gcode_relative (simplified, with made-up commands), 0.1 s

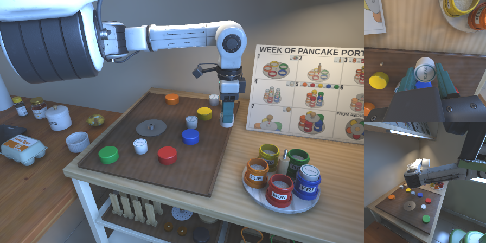R 715 -175 128, 1 0 -100, -97 -26 0, 41. Base. Camera 51 -287 531, 79 31 -54, 33 -94 -5

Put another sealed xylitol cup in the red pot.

G91 G1 X-16.3 Y-15.4 Z3.0 A0.0 B0.0 C0.0 S35.4
